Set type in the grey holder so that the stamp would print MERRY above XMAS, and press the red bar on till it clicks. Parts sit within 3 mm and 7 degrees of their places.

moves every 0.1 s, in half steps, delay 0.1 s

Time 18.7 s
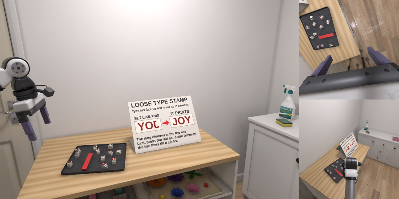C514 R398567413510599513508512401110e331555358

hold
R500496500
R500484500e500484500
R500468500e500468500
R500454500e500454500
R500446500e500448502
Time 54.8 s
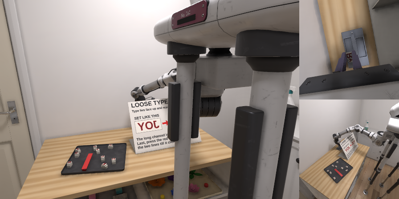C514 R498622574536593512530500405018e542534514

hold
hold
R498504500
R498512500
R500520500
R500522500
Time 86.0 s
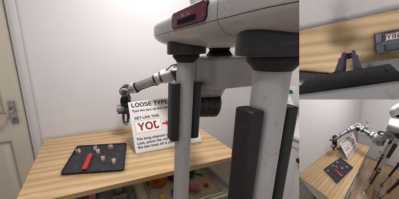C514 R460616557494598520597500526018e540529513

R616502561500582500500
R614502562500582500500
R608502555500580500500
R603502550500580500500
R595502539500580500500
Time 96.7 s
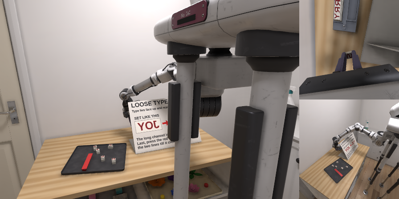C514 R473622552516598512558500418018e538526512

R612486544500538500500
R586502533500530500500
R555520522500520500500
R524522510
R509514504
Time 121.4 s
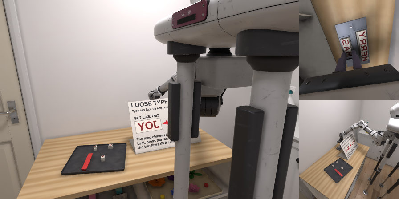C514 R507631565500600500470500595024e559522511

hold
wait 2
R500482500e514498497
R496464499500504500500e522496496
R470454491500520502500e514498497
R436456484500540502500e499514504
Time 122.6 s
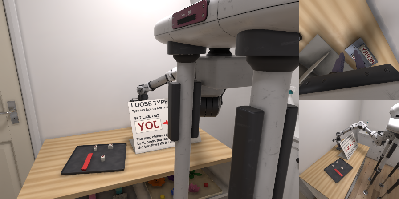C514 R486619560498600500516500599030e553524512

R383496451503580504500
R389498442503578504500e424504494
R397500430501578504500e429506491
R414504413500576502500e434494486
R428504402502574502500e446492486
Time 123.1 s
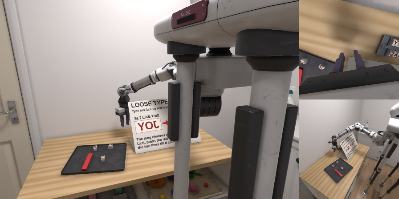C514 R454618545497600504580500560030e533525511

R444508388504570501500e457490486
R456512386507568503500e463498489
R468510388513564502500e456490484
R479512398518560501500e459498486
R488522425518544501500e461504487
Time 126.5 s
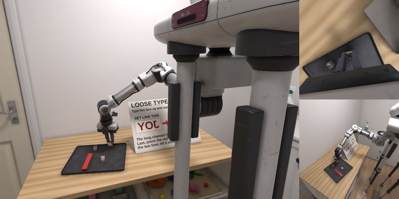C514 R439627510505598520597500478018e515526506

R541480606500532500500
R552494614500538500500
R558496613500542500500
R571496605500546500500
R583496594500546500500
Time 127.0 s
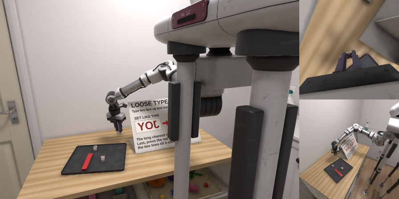C514 R450622536510598518587500450018e524526510

R597496581502546500500
R605496572502546500500
R612496562500544500500
R614496556500540500500e579508509
R617494549500538500500e585508506
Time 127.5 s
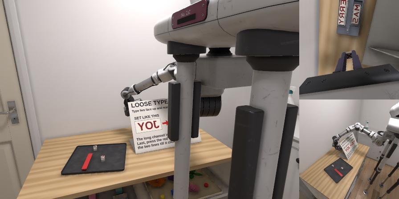C514 R475621556517598513560500420018e539526512

R618494541500534500500
R618492530500528500500
R610494520500524498500
R584508513500516498500
R552522508500510500500
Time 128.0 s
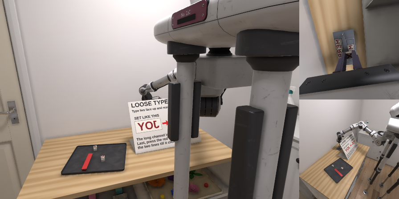C514 R505619565519598507535500406018e560525512

R523524504
R506514501500502500500
hold
hold
hold
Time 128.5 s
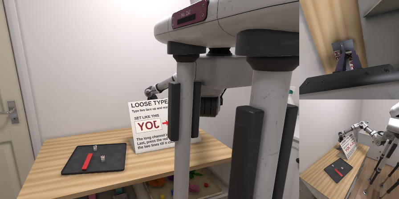C514 R512623566520598506530500405018e563526512

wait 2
R500504502
R501510504500498500500
R500518502
R500522500
R500522498
R498520500
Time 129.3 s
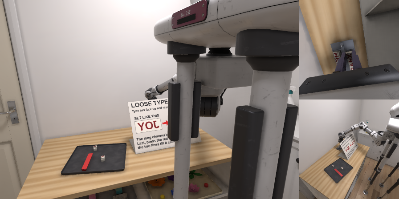C514 R512627567520598506531500405018e563528512

R498516500
R498514500
R498510498
R498508500
hold
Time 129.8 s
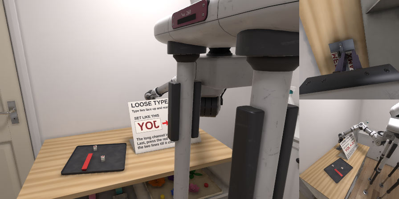C514 R512630566520598506531500405018e562530513

hold
hold
R500502500500500500515
R500502500500500500512
hold
hold
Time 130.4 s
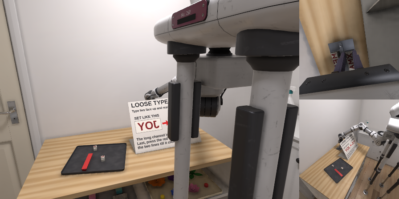C514 R512631566520598506531500405029e562531513

hold
hold
hold
hold
R500480500
R494462499500500500504
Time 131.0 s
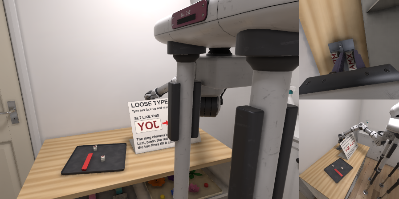C514 R512631566520598506531500405030e562531513

R464454493
R430460483
R400468476
R383476471
R376482467
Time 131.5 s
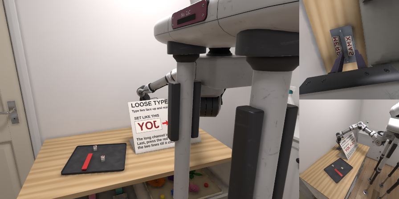C514 R496621563520598506531500405034e555527513

R377486464
R378490460500498500500
R379492454500496502500
R380498448500496502500
R383502443500496500500
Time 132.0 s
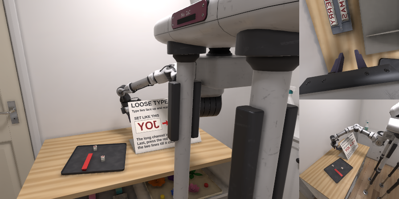C514 R465618553520598506532500405034e532529512

R386508436500494500500
R392510433500492500500
R396512426500488500500
R401510419502482502500
R411512409502472502500
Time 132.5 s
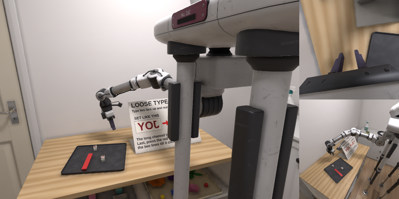C514 R436620536520598508539499408034e508535505

R422512399500464500500
R434512390500454500500
R444510387500446500500
R457508382500442500500
R468506376500442500500
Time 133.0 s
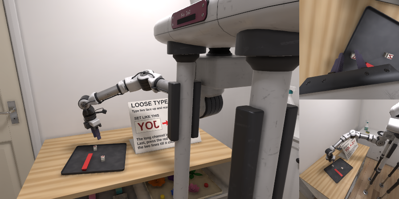C514 R419623512516598514567500426034e495536497

R480506374500442500500
R490504372498444500500
R498502374498444500500
R506502373500446500500
R509502376500448500500
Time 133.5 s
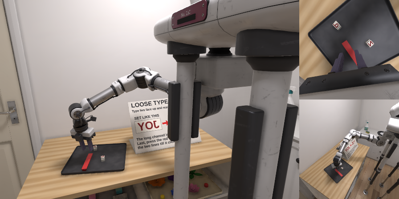C514 R415624476506598520597500474034e490532492

R509504386500452500500
R507516419500466500500
R505528450498478500500
R502526479498490498500
R501516494
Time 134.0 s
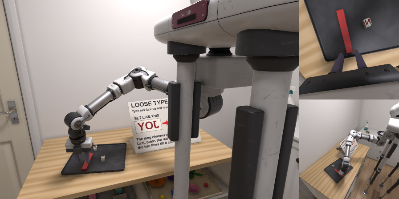C514 R416628454499598521600500506034e485531487

R500506500500500500500
hold
hold
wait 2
R499512506
R498526511500502500500
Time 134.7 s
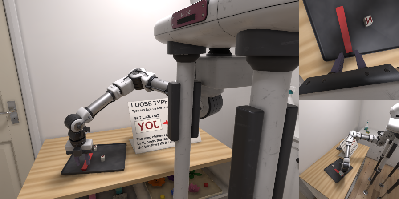C514 R416629454499598521600500506034e485532487

R498534513
R500530508
R501522504
R500514502
hold
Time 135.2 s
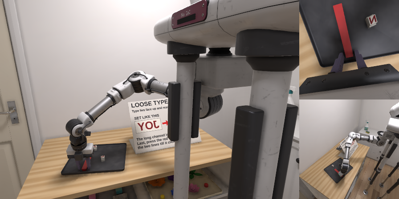C514 R416636456499598521600500505034e484536487

hold
R500498500500500500466
hold
hold
hold
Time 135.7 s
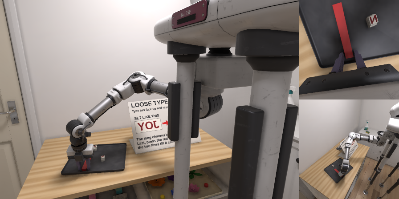C514 R416636456499598521600500505024e484537487

hold
hold
R500480500
R503460506
R518450529
R538456558502500500500
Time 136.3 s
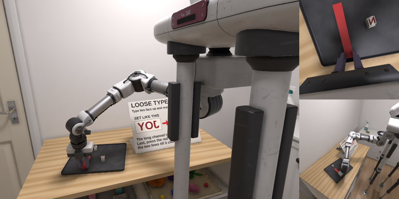C514 R416632457499598521600500505022e485534488

R553472588504500499500
R565490606504500499500
R569498615504500499500e580472548
R563496618
R556494622
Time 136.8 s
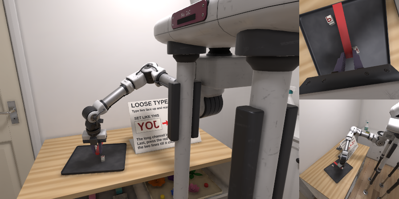C514 R430626479499597523600500506022e502526499

R550494625498502500500
R542492626498508500500
R538488627498518498500
R533486628498532498500
R531486629498548500500
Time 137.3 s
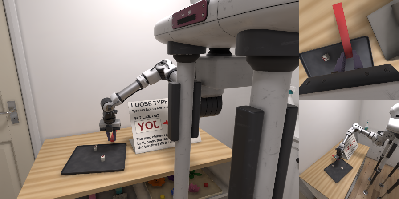C514 R442624511500598522600500500022e521524508

R537488627500562502500
R546488624500572502500
R566490614500574500500
R584492600502574500500
R602496586502570500500
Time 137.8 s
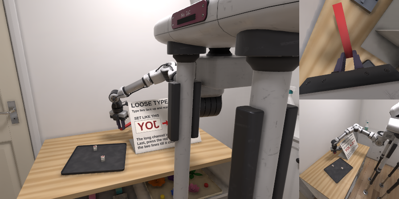C514 R454621542511598517585500447022e528528511

R610498575500568500500
R612500566500564500500
R605504557500556498500
R579516542500542498500
R550528527500528500500
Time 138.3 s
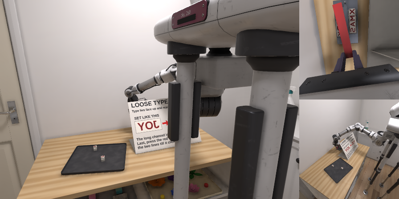C514 R481621561519598509542500409022e541528513

R523526512
R507514505
hold
hold
hold
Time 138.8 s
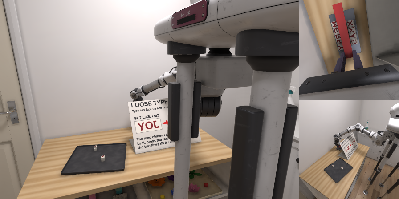C514 R488626565520598506530500405022e544531514

hold
hold
R498510500500502500500
R498520500
R498518500
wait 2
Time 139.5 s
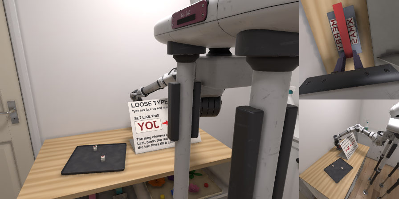C514 R488628565520598506529500404022e543533514

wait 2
R502502500
R502506500500500502500
R502508500
R500508500498500502500
R500508500
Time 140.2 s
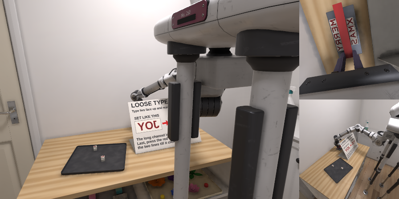C514 R488629565519598506529500404022e544533514

R500508500
hold
R500502500
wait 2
R500502500500500502500
R500506500499500504500
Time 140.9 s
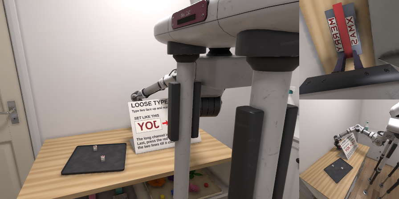C514 R488631565518598505529500404022e544534514

R500508500
R500510500499500504500
R500510500
hold
hold
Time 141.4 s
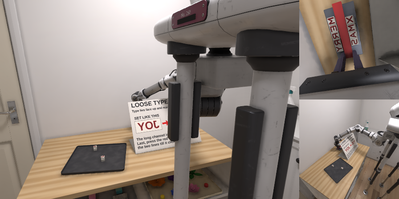C514 R488632565517598506529500404022e544535515

R500502500
R500498500
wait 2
R500500500
R500502500498500502514
R500504500498500502512
hold
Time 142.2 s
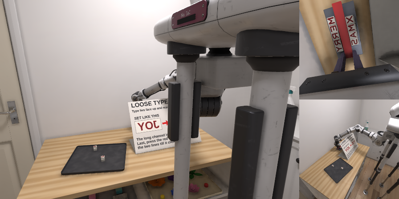C514 R488632565517598505529500404022e544535515

hold
R500502500
hold
R500496498
R500476498
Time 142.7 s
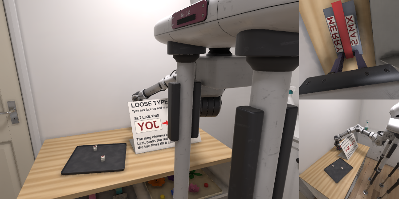C514 R488632565516599505529500404034e545535515

R498450498
R494416499
R491396498
R489398496
R491418496
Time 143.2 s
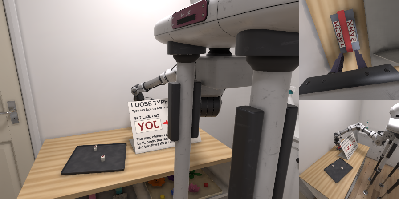C514 R487617565515599505529500404034e547526513

R495450497e506486497
R498478500e507506503
hold
hold
R500500500
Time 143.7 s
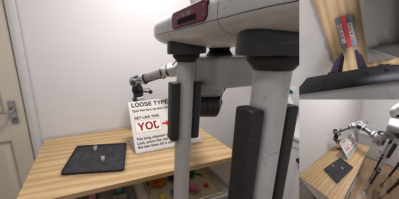C514 R485605564516599505529500404034e548522512

hold
hold
hold
hold
hold
